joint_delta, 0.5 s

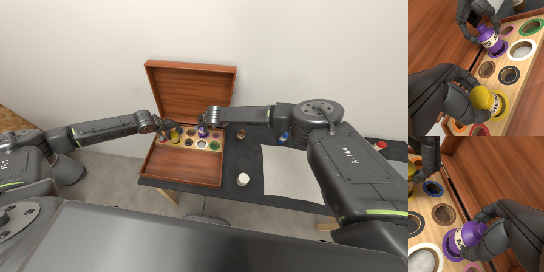R joints 82 8 -112 78 -131 43 -115, 561 79 924, 0 0 -100, 87 50 0, 39, tips 13 11 104, 19 63 105, 6 63 105, -9 36 47, -18 35 43. L joints 56 62 -83 108 50 -40 29, 497 217 919, 0 0 -100, -87 50 0, 36, tips 13 -14 105, 20 -62 105, 5 -62 105, -8 -36 47, -18 -35 43. Torso joints 820. Base. Head 8 55. Camera 126 12 1479, 56 8 -82, 14 -99 0

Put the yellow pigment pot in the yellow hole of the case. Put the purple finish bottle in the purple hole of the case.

R500500500501500500500485t501520496i499490498m500492498r500499499l500500500 L499498501503495497505486t501483497i499509498m500508498r500501501l500500500
